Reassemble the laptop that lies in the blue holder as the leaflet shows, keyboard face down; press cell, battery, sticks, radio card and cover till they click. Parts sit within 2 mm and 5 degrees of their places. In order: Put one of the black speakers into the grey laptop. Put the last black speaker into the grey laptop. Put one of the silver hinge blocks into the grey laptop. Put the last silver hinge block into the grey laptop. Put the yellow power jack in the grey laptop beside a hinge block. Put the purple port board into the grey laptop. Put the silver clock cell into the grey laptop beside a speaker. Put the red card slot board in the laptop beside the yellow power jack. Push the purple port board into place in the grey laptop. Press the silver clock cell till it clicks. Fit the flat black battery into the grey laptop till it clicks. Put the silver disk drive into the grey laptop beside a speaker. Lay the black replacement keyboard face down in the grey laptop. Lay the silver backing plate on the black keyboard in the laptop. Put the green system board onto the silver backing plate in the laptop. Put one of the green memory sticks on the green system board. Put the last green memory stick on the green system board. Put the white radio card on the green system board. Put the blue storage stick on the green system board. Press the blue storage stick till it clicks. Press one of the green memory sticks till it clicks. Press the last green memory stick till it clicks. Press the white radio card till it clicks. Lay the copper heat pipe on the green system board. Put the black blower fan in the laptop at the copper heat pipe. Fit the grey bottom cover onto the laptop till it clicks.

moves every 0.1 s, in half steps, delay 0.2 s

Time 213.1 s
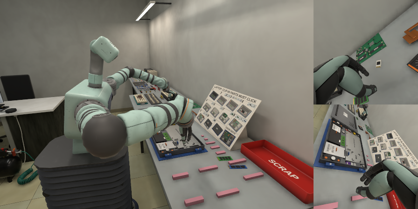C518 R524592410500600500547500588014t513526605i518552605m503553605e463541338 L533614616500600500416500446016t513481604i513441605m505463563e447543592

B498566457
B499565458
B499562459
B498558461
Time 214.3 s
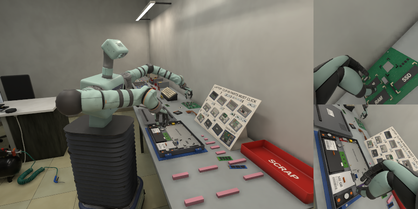C518 R503592443500600500571500570014t513526605i518552605m503553605e424541388 L572614636500600500404500473016t513481604i513441605m505463563e480543637

hold
hold
L503518499
L507536494
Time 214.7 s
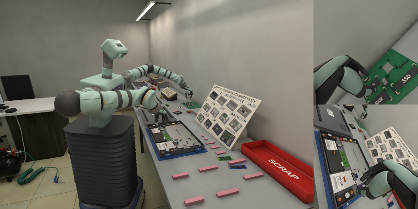C518 R502592442500600500571500570014t513526605i518552605m503553605e424541388 L572614635500600500404500473016t513481604i513441605m505463563e480543637

L508548490500502500500
L505552491
L502542494
L499530497
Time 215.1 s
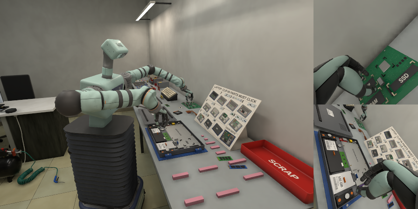C518 R502592443500600500571500570014t513526605i518552605m503553605e424541388 L573622634500600500403500474016t513481604i513441605m505463563e483546635

L497514501
hold
hold
hold
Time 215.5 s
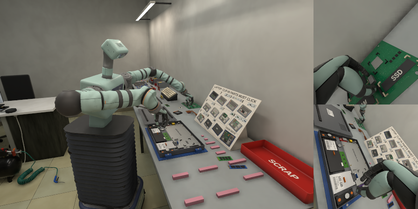C518 R502592443500600500571500570014t513526605i518552605m503553605e424541388 L574629634500600500403500474016t513481604i513441605m505463563e486550633

R498498499 L497498497
L498498495
hold
hold
